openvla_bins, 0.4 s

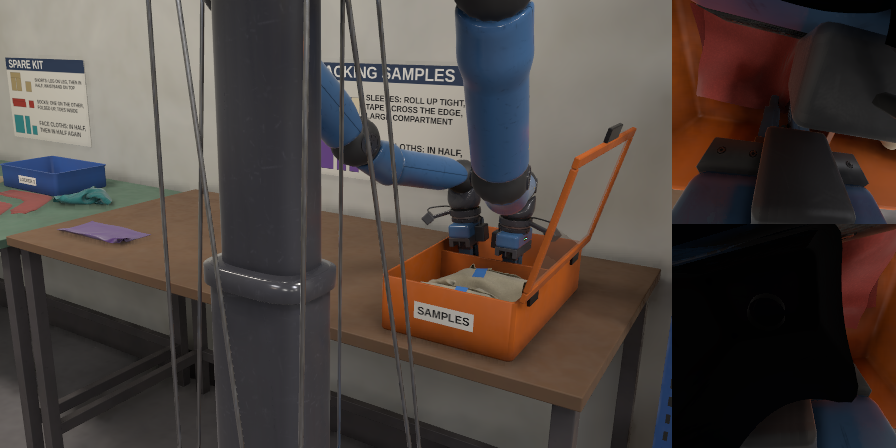R 384 131 1490, -1 96 27, 56 -22 80, 17. L 307 111 1548, 12 97 20, -55 23 -80, 16. Base. Camera 560, 0 -96 -27

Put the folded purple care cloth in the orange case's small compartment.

129 104 122 129 128 127 59 128 105 122 129 128 127 58 128 128 128
